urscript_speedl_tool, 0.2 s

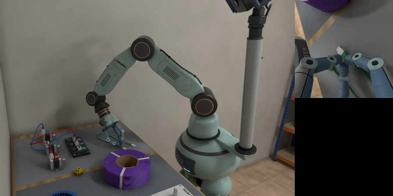R -99 526 962, 54 75 -38, -61 66 43, 4, tips 0 -12 144, 8 4 143, -8 4 143. Base. Camera 552, 2 29 96, 100 -6 0

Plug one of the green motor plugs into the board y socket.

speedl(in_tool([0.000, 0.009, 0.041, -0.02, 0.02, 0.01]), a=5)
rq_move(252)
set_thumb([0.000, 0.000, 0.000])
set_index([0.000, 0.000, 0.000])
set_middle([0.000, 0.000, 0.000])
set_base([0.000, 0.000, 0.00])
